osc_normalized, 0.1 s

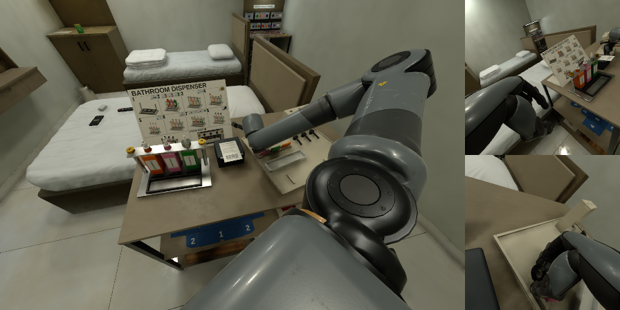R 455 -477 30, 0 1 -100, 19 -98 -1, 29, tips 16 16 124, 25 63 125, 6 61 124, -13 40 66. L 616 357 304, -16 -30 -94, -68 72 -12, 12, tips 17 -26 124, 25 -67 125, 6 -44 75, -13 -40 66. Base. Head -38 48. Camera 111 -47 563, 53 -41 -74, -62 -79 0

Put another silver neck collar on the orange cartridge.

[0.000, 0.000, 0.000, 0.000, 0.000, 0.000, 0.77, 0.006, 0.056, -0.025, -0.007, -0.028, -0.006, 0.000, -0.028, -0.013, 0.000, 0.000, 0.000, 0.000, 0.000, 0.000, 0.000, 0.000, 0.000, 0.74, 0.000, 0.000, 0.000, 0.000, 0.000, 0.000, 0.000, 0.000, 0.000, 0.000, 0.000, 0.000, 0.000, 0.000, 0.000, 0.000, 0.000]
